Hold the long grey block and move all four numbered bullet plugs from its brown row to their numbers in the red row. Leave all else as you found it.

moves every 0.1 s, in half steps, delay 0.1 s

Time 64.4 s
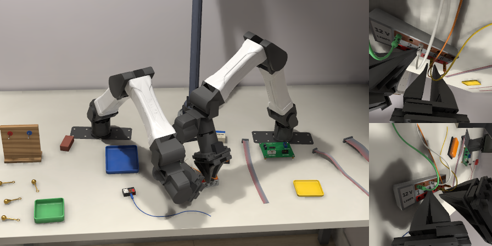C534 R523783603565563543553422534000 L537783598533589467579493560013

hold
hold
L504480482
L504474478
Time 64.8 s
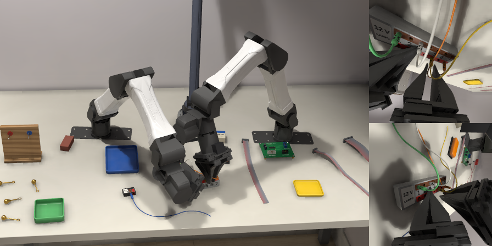C534 R523783603565563543553422534000 L538783597532589467580493559013

L508472475496500505500
L510474476
L508474475
L503474479496500505500
hold
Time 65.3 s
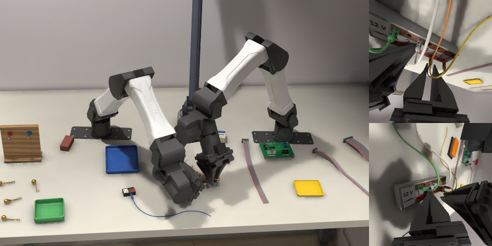C534 R523783603565563543553422534000 L539783596533589468580492559013

L497474483494500504497
L499474484494500504497
L501476485494500504497
hold
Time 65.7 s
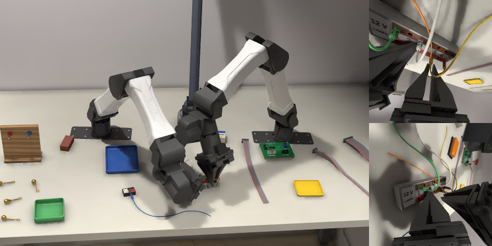C534 R523783603565563543553422534000 L539783596532589468580492559010

L501476485494500504497
hold
hold
hold
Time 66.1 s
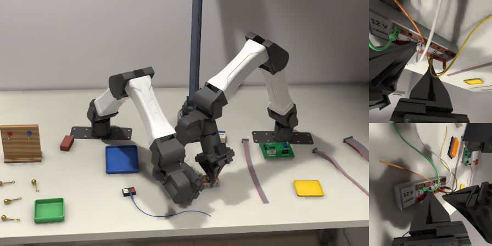C534 R523783603565563543553422534000 L539783596532589468580492559000

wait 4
L499480488496504507500
L499482493499508511500
L498478495502514514500
L497472496503518517500
L498468499505520518500
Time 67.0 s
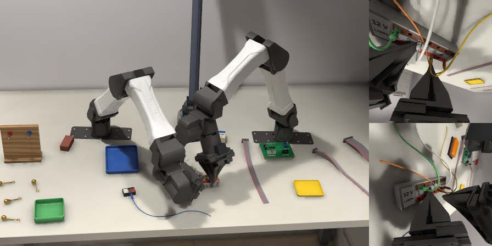C534 R523783603565563543553422534000 L539783596531590468581492558000

L497466501505522518500
L496466503507524517500
L499468506508526515500
L507470512512526512500
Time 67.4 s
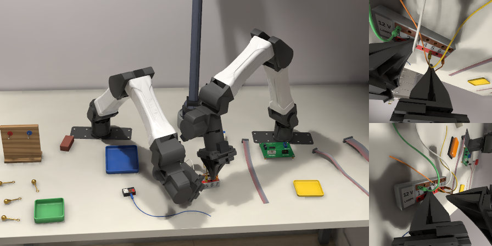C534 R523783603565563543553422534000 L539780597523593470586495551000

L513472520513526511500
L515474523515526510500
L515476525515526510500
L513476524513526509500
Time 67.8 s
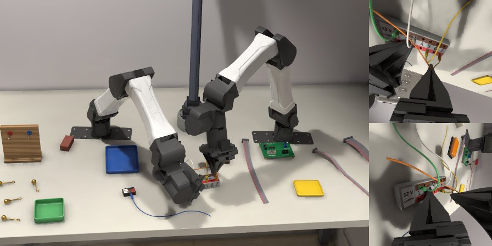C534 R523783603565563543553422534000 L539777599516595474591496542000

L514478522513528509500
L510480516507532508500
L507482508503534508500
L509486504500538509500
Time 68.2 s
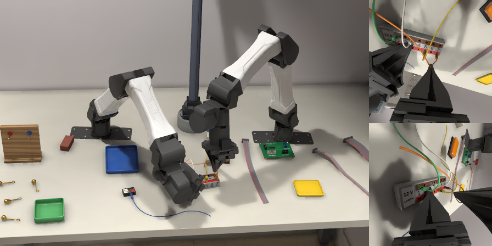C534 R524783603565563543553422534000 L540776601510597477595498532000

L508488502496540507500
L510492503496540507500
L512492503495540506500
L512492503495540506500
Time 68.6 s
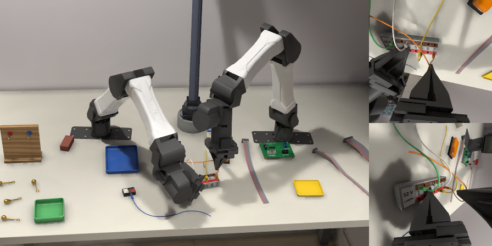C534 R524783603565563543553422534000 L541775602505597477598499517000

L512492503496540505500
L510494503496540505500
L508496502497538505500
L508500502497536505500
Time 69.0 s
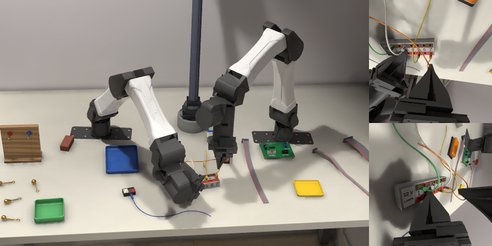C534 R524783603565563543553422534000 L542775603501597476600499501000

L510500503497536505500
L509500504497534505500
L509502504497534505500
L506500505497530505500
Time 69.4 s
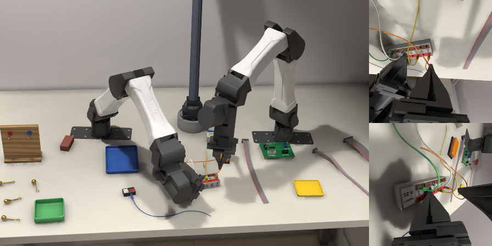C534 R524783603565563543553422534000 L543776604497597476599500487000

L505500503498524504500
L504498502498518504500
hold
hold
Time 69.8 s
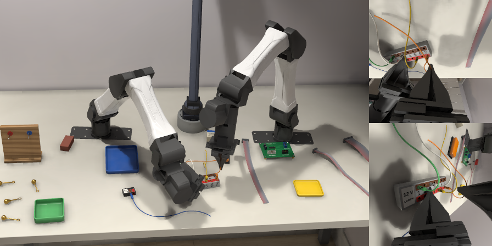C534 R524783603565563543553422534000 L544777604494597476597500476000

hold
hold
hold
hold
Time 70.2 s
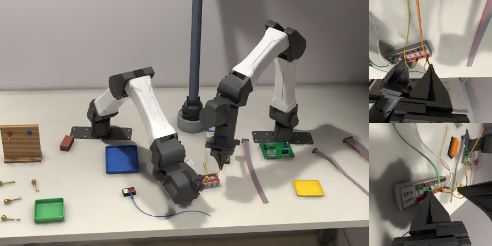C534 R524783603565563543553422534000 L544777604494597476597500474000

hold
hold
hold
hold
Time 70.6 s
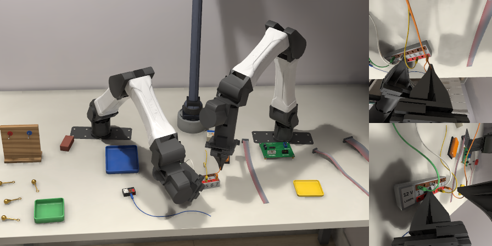C534 R524783603565563543553422534000 L544777604494597476597500474000

hold
hold
hold
hold
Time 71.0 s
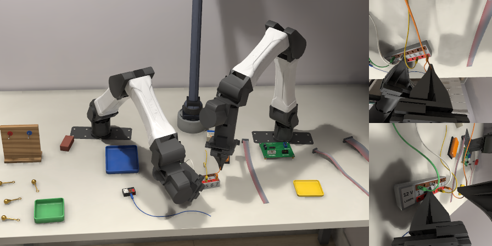C534 R524783603565563543553422534000 L544777604494597476597500474000

hold
L508496506499496502500
L514496512500490500500
L521500521501484498500
L526502528504476497500
L531506537504472497500
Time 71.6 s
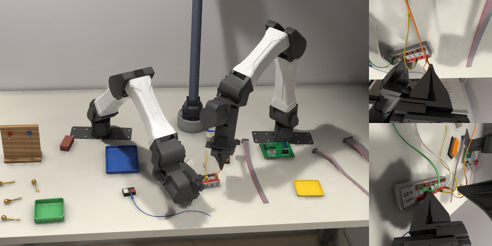C534 R524783603565563543553422534000 L545777604494597476597500475000

L532510540506468496500
L533510541506468496500
L532508536506470496500
L528504529504474495500
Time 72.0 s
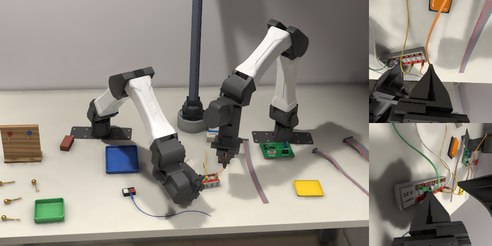C534 R524783603565563543553422534000 L547778608497597478599500485000

L524500523504478495516
hold
hold
hold
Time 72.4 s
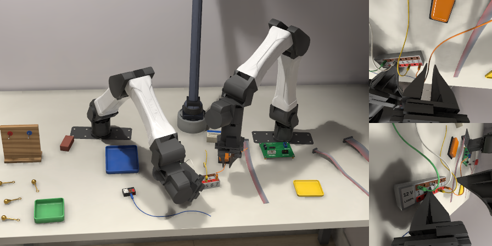C534 R524783603565563543553422534000 L549779611499598479600500494016

hold
hold
L516494508
L512476497498498499500
L507456486495502502497
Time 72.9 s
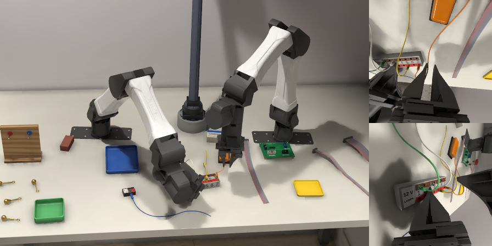C534 R524783603565563543553422534000 L549779611500598480600499496016

L505440476496502500500
L495428464495500497500
L468434447483492498500
L446456438474484498500
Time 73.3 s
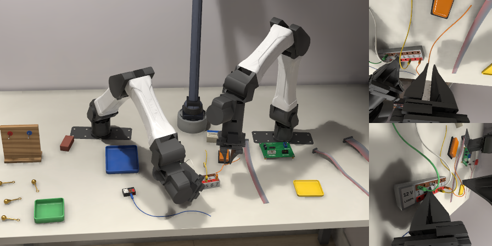C534 R524783603565563543553422534000 L548773609499598478600501496013

L436486435470478494500
L431504437468474493500
L431508435467474495500
L438500432465474498500
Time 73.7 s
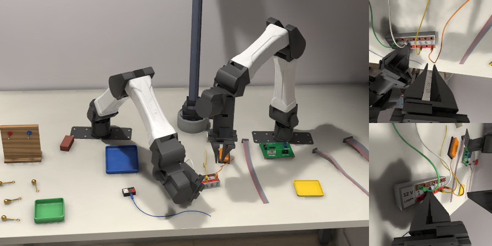C534 R524783603565563543553422534000 L540770602502595468600498501013

L450496438469478500500
L463494448473482500500
hold
L481496475486490502500
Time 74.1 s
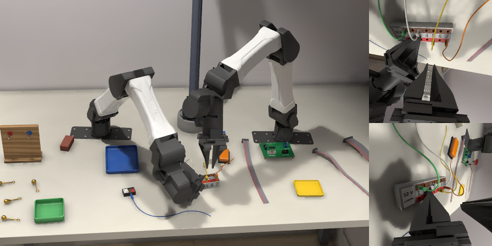C534 R524783603565563543553422534000 L535770596506590458600498510013

hold
hold
hold
hold
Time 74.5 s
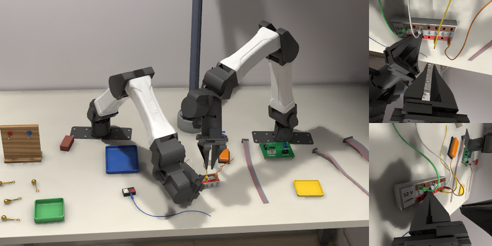C534 R524783603565563543553422534000 L534770594507589455599498512013

L491518496496498500500
L496540505499498497500
L496562509
L498582517501498494500
L499580515
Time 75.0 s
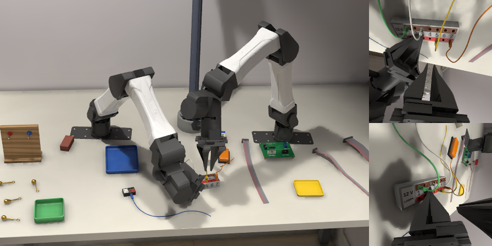C534 R524783603565563543553422534000 L534773595507589455599498512013

L496564507
L494544499
hold
hold
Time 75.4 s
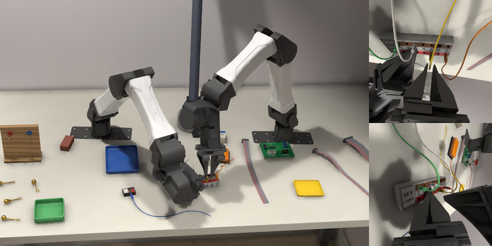C534 R524783603565563543553422534000 L535780597509590457599496512013

hold
hold
hold
R477574493489494519500 L496504507496498500500
R467598486481490524500 L494496513494498504500
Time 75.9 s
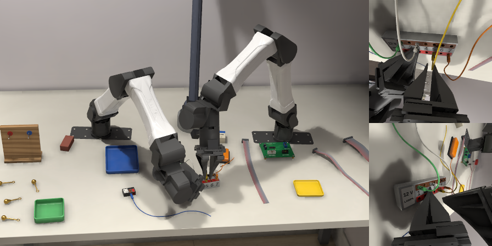C534 R524783603565563543553422534000 L534780596508589455599497512013

R459620480476488531500 L493500519493498505500
R449644473469484536500 L493508523
R439664466465482541500 L495518520495498502500
R431682459460480545500 L497528512496498498500
